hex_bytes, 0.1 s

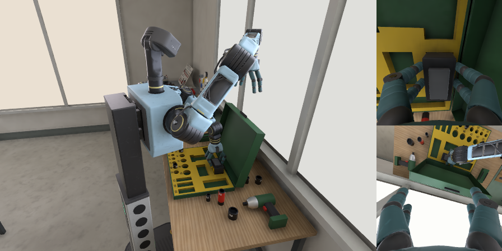R 284 279 969, 0 100 0, -48 0 88, 112, tips 19 -66 131, 19 66 131, -19 66 131, -19 -66 131. L 159 752 1003, 7 100 -6, 98 -6 20, 51, tips 18 33 130, 19 -34 131, -19 -34 131, -19 33 131. Base. Camera 812, 0 45 89, 100 1 0

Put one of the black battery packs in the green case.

8008008008008008000008008008008008008008008008008008008007FB80681581D81A800ACC800800800800800800800800800800800800800800800
